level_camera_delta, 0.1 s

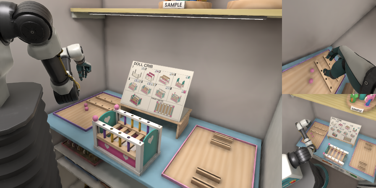R -374 376 1113, -2 100 4, 5 -4 100, 38, tips 15 20 124, 24 73 125, 7 73 125, -10 40 66, -21 40 59. Base. Camera 601, 1 40 92, 100 -3 0

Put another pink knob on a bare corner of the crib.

R501512502500482500499t500500500i500500500m500500500r500500500l499500499 B500500500
